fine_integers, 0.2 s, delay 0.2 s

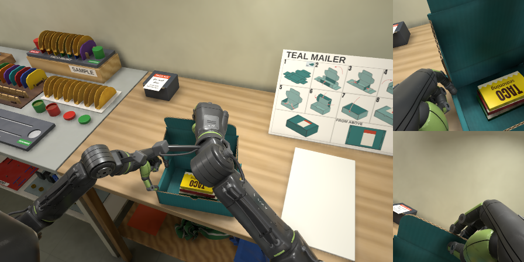R 566 15 1094, 54 39 -75, 78 11 62, 0, tips 18 40 124, 27 52 125, 5 51 125, -12 50 122, -27 51 110. L 490 116 918, 5 -41 -91, -99 -11 -1, 48, tips 14 -2 116, 15 -87 118, 6 -44 74, -10 -40 66, -21 -39 60. Base. Camera 80 -206 1580, 65 31 -69, 37 -93 -7
56593,1455,109425,16952,21846,10014,0,1755,3950,12434,2714,5234,12496,478,5057,12541,-1193,5018,12163,-2683,5134,10974,48966,11566,91844,21043,-18807,4676,4825,1360,-183,11604,1523,-8652,11794,627,-4364,7445,-1001,-4016,6594,-2129,-3918,5951,0,0,0

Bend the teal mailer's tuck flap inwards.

55541,1581,107815,14670,20040,12034,0,1920,7331,10656,1914,3534,11596,477,4027,12047,-1138,4621,11990,-2544,4677,10798,48816,11642,90878,21031,-18657,4308,4544,1510,-898,11710,1309,-9481,11891,626,-4363,7452,-1009,-3990,6669,-2084,-3889,6014,2,15,2
